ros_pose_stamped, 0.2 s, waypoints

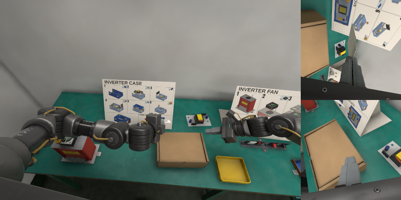R 532 -195 170, 12 73 -67, 99 -16 0, 0. L 492 37 242, 73 -28 -62, 67 9 74, 0. Base. Camera 127 17 811, 65 13 -75, 20 -98 0
right_pose: {position: {x: 0.5319, y: -0.1946, z: 0.1700}, orientation: {x: -0.696, y: -0.592, z: -0.310, w: 0.264}}
right_gripper: {position: 0.0000}
left_pose: {position: {x: 0.4924, y: 0.0374, z: 0.2419}, orientation: {x: 0.648, y: 0.626, z: 0.184, w: 0.393}}
left_gripper: {position: 0.0001}
base: {forward: 0.0000, left: 0.0000, turn_left: 0.000}

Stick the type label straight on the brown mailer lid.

right_pose: {position: {x: 0.5319, y: -0.1949, z: 0.1700}, orientation: {x: -0.696, y: -0.592, z: -0.310, w: 0.264}}
right_gripper: {position: 0.0003}
left_pose: {position: {x: 0.4794, y: -0.0043, z: 0.2266}, orientation: {x: 0.644, y: 0.631, z: 0.188, w: 0.390}}
left_gripper: {position: 0.0000}
